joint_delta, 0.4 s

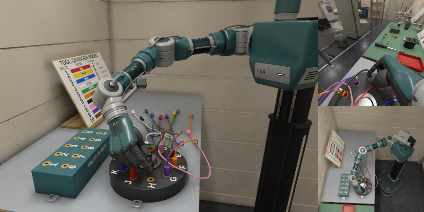R joints 85 17 -107 53 -31 57 145, 602 70 88, -49 30 -82, 52 85 0, 2, tips 16 36 125, 15 60 126, 7 45 62, -11 43 56, -22 42 51. Torso joints 728. Base. Camera 808 504 404, -45 -83 -32, -88 47 1

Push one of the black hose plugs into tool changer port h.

R497499502494503505499498t500514496i503482494m500499500r500500500l501500500 B500500500
